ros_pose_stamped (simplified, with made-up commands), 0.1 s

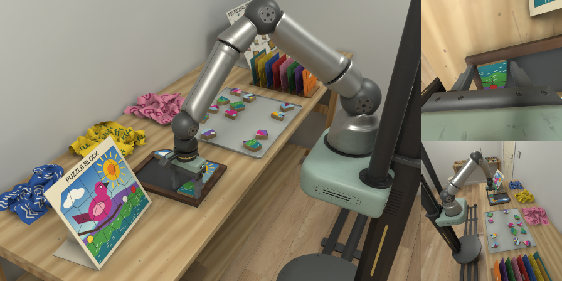R 427 353 834, 0 0 -100, 100 -8 0, 71. Base. Camera -132 1209 1651, 41 -74 -53, -87 -49 1
pose: {position: {x: 0.4269, y: 0.3534, z: 0.8343}, orientation: {x: -0.734, y: -0.679, z: 0.001, w: 0.000}}
gripper: {position: 0.0712}
base: {forward: 0.0000, left: 0.0000, turn_left: 0.000}

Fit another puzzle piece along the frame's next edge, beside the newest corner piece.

pose: {position: {x: 0.4258, y: 0.3481, z: 0.8512}, orientation: {x: -0.735, y: -0.678, z: 0.001, w: 0.000}}
